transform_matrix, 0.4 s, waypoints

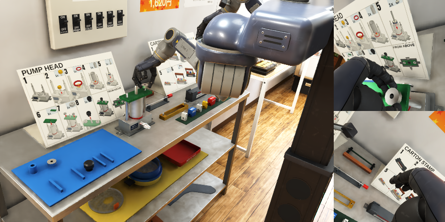R 446 -353 351, 0 0 -100, 100 0 0, 96, tips 15 -12 123, 21 106 124, 4 106 125, -13 107 122, -28 104 102. L 573 -89 175, -1 0 -100, -82 -57 0, 22, tips 16 -26 124, 24 -63 126, 6 -63 125, -10 -43 56, -22 -42 51. Base. Camera -182 752 643, 53 -71 -46, -78 -63 7
right matrix: 0.000 1.000 -0.002 0.446 1.000 0.000 0.004 -0.353 0.004 -0.002 -1.000 0.351; gripper: 0.096; thumb: 0.015 -0.012 0.123; index: 0.021 0.106 0.124; middle: 0.004 0.106 0.125; ring: -0.013 0.107 0.122; little: -0.028 0.104 0.102
left matrix: 0.565 -0.825 -0.006 0.573 -0.825 -0.565 0.003 -0.089 -0.005 0.003 -1.000 0.175; gripper: 0.022; thumb: 0.016 -0.026 0.124; index: 0.024 -0.063 0.126; middle: 0.006 -0.063 0.125; ring: -0.010 -0.043 0.056; little: -0.022 -0.042 0.051
base: 0.000 0.000 0.000

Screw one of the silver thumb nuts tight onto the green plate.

right matrix: 0.000 1.000 -0.001 0.446 1.000 0.000 0.002 -0.353 0.002 -0.001 -1.000 0.351
left matrix: 0.230 -0.973 -0.003 0.574 -0.973 -0.230 0.004 -0.090 -0.005 0.002 -1.000 0.169; gripper: 0.007; thumb: 0.017 -0.038 0.121; index: 0.023 -0.057 0.124; middle: 0.006 -0.058 0.123; little: -0.021 -0.042 0.051
